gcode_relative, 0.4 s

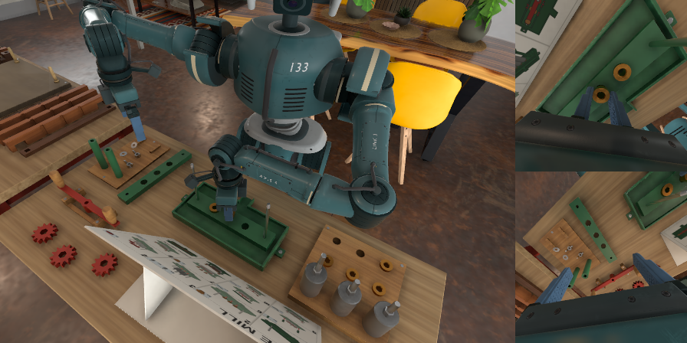R 309 -308 1028, 0 0 -100, 54 84 0, 110. L 349 -14 864, 1 1 -100, -93 -38 -1, 28. Base. Camera 740 201 1475, -66 -24 -72, -38 92 5

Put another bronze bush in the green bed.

T2 G91 G1 X0.0 Y0.2 Z-6.1 A0.1 B0.0 C-10.1 S0.1
